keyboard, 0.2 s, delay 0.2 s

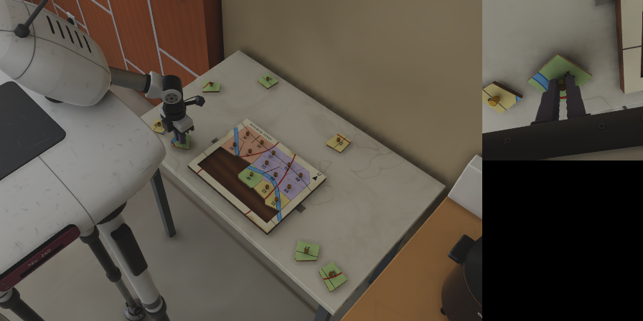R -210 1190 957, 1 100 0, 67 0 -74, 11. Base. Camera 1223, -1 81 59, 100 1 0

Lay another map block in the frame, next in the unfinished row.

> d26 r10 s14 e18 x11
